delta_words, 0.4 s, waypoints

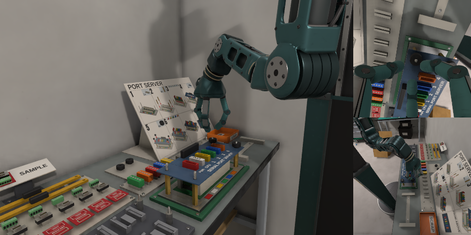R 100 188 699, 0 100 0, 60 0 -80, 32, tips 0 -24 152, 21 12 151, -21 12 151. Base. Camera 320, -1 22 98, 100 3 0

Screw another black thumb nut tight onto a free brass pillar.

R left 150 down 13 near 18 ccw 13 open 3t500498501i501501500m499501500 B500500500
